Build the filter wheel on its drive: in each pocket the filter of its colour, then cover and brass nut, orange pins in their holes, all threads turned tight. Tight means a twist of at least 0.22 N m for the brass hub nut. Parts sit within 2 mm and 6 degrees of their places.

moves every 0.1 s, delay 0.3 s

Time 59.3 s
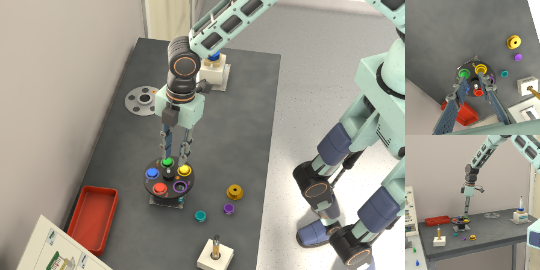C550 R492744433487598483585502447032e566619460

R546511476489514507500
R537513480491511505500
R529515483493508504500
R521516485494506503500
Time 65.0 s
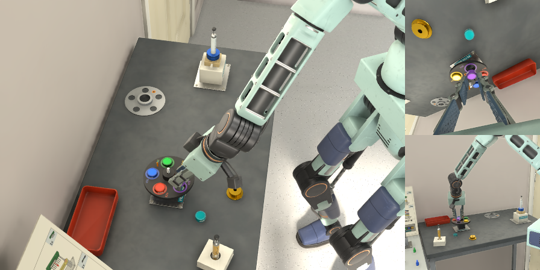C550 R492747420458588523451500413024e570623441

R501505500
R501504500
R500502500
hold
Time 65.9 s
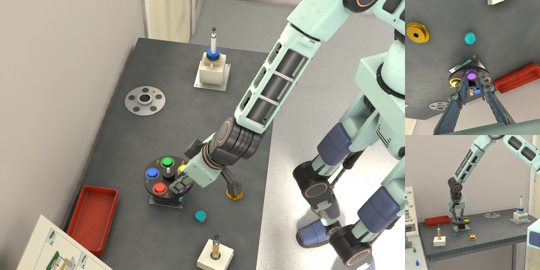C550 R492751420458587524451500413024e568625439

hold
R500500500
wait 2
R500492500
R500484502
R497476510
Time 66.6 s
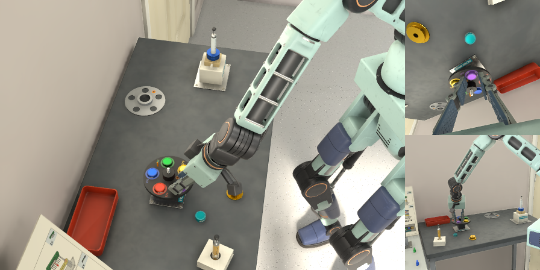C550 R492752420458587524451500413032e568625439

R493473522e509483516
R489479538501501500500
R486489551
R482497558
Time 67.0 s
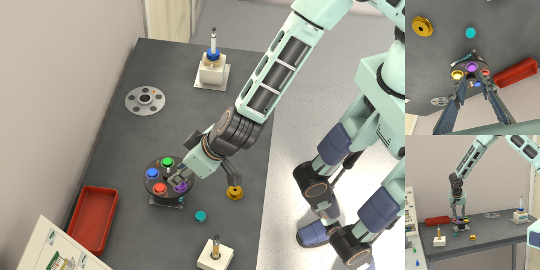C550 R490742425457587524451499413032e571619444

R483502559500500501500
R483506558501501502500
R483508559
R483510558e490506520
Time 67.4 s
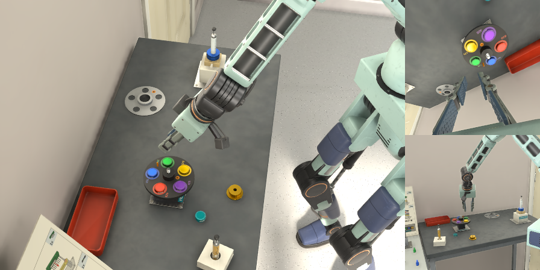C550 R484740448457587524450500413031e570616455

R483510558500501501500
R483511556
R483512556501501501500
R484513549
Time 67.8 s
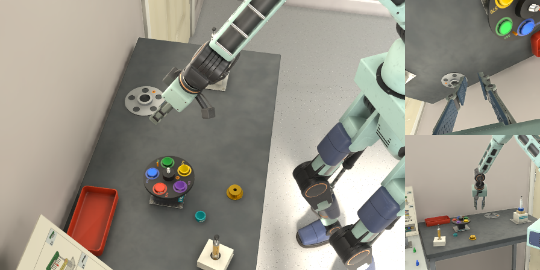C550 R476744474456586526449499414032e565619465

R487514542
R489515534500500501500
R490515526
R492514517501500501500
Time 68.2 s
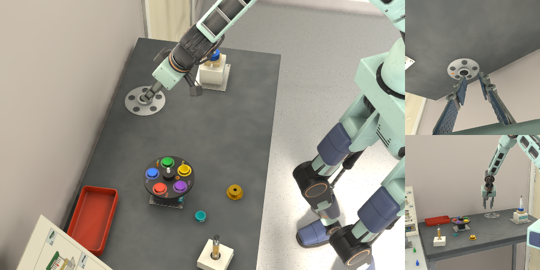C550 R470749493456586527448500414032e561623474

R495512509
R497507503e495506494
Re498502495
hold
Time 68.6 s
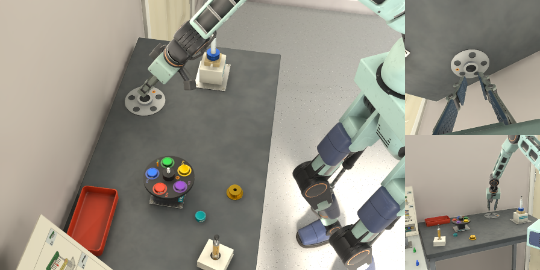C550 R466756504455585527448500414032e556631480

hold
hold
R497511501500500500532
R495521502
R494523502
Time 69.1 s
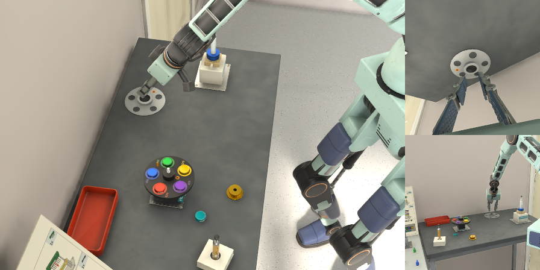C550 R466757504455585527448500414032e555631479

R496516502
R498508502
R499503501
hold
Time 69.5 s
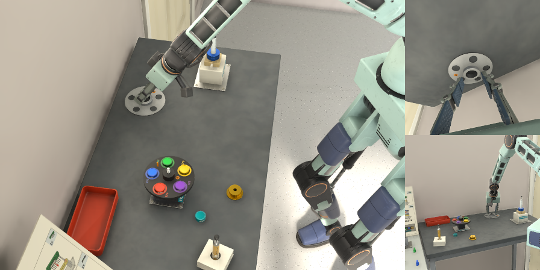C550 R464764505455585527448500414054e552637478

hold
R500500500500500500474
hold
hold
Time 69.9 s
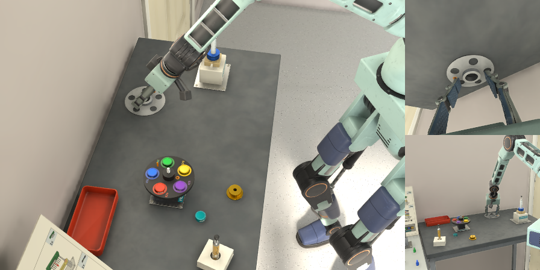C550 R463766505455585527448500414064e550639478

hold
hold
hold
hold
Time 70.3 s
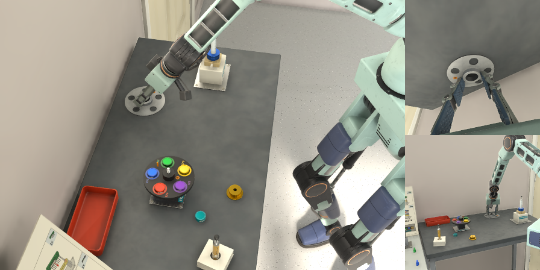C550 R463766505455585527448500414044e550639478

hold
R501494500
R501487500
R501475497500497500500
R502466492500492500500
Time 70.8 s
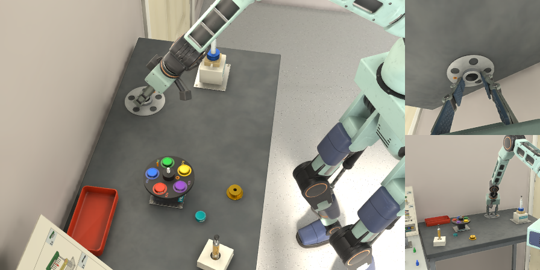C550 R464765505455585527448500414044e551638478

R504459481500486500500e524468515
R508459470500481500500e527468516
R510465460500478500500e526472517
R512473456499476499500e523479519
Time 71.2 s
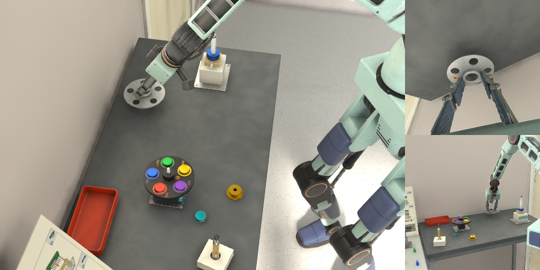C550 R465752501452585522458500409044e558628483

R512481454499475499500e518486521
R512486454500474500500e515493526
R512490455500474500500e510499528
R512492454499474500500
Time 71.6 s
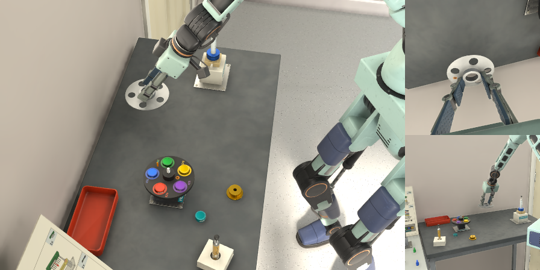C550 R469739483447585504492500400044e568618490

R513494453499475500500
R513495452499475500500
R514495450499475500500
R514496450499476499500e491529532
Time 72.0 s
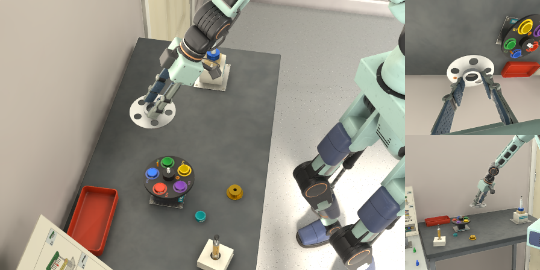C550 R475735463449585485530501405044e571619501

R513498453499480500500e488531526
R511499459499484500500e487528516
R510502465499488500500e488523508
R508504472500492500500e489515500
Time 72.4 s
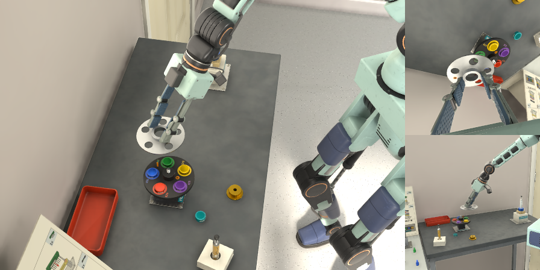C550 R481733442458585468560500420044e568629513

R506507481500495500500e491508495
R504508488
R501506495
hold
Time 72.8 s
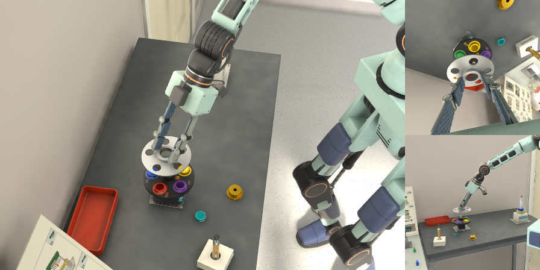C550 R484735430462585463571500429044e563635514

hold
hold
hold
R501511500
R501521500
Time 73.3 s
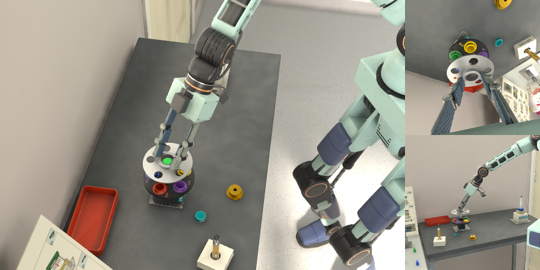C550 R484736429463585463571500429044e562636512

R500522500
R500516500
R500509500
R500504501
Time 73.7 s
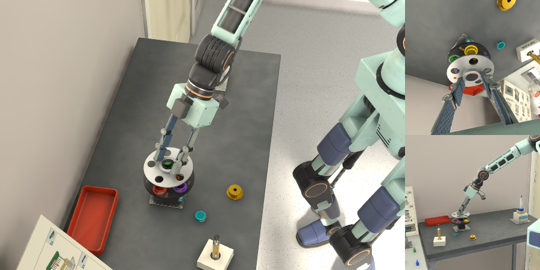C550 R485743429463585462571500429044e560638511

R500501500
R500501500
R500502500
R500502500
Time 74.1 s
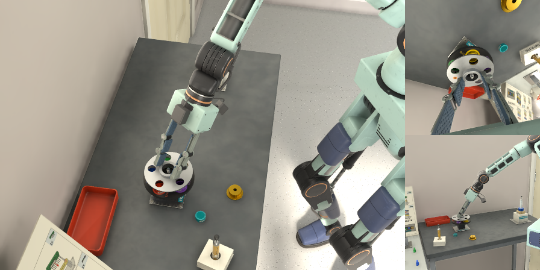C550 R485746429463585463571500429044e559639511

hold
hold
hold
R500502500500498500500
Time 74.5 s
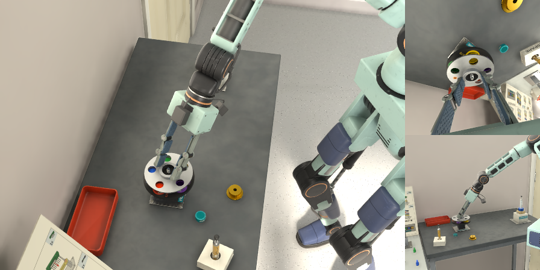C550 R484747429463585463571500429044e559639510

R500504500500496500500
R500504500
R500503500
hold
hold
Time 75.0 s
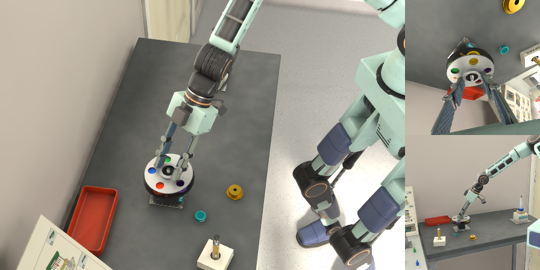C550 R484748429464585461573500432044e558642512

R501501500500500500510
R501501500500500500508
R500501500
hold
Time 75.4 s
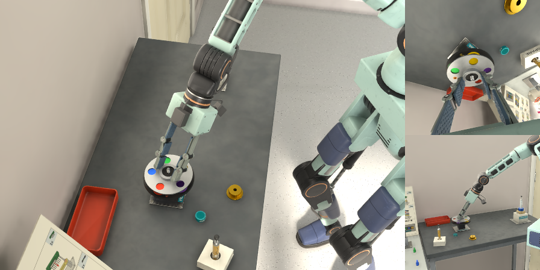C550 R484748429464585461573500432044e558642512

hold
hold
R500492500
R502485500
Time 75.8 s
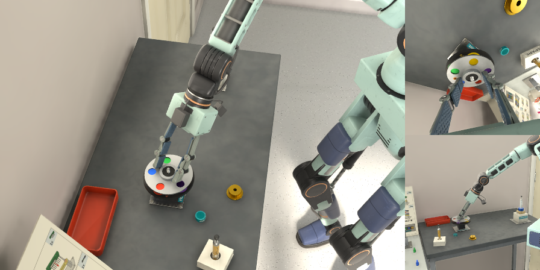C550 R485749429464585461573500432052e558642512

R512482500503499498500
R524484498506498496500
R539491496511496493500
R550501496515494489500
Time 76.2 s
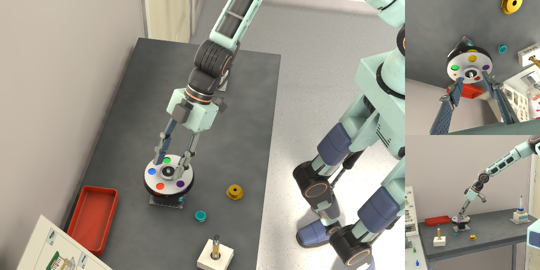C550 R487743429465586462573500432052e560639513

R552509496517493487500
R550513496518493486500
R544515497516494487500
R538517497512495489500
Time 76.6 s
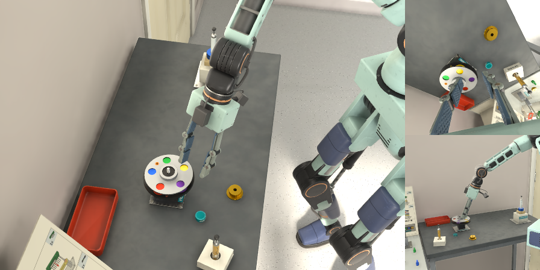C550 R506743427480595478579503438052e562632506

R529520499509496491500
R520520499507497494500
R511518499504499496500
R505514500
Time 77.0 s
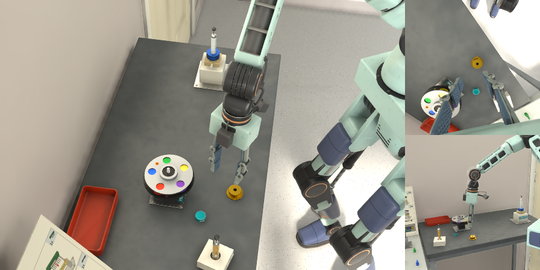C550 R522750426496600496584501445052e557633496

R501508500
R500503500500499500500
hold
hold
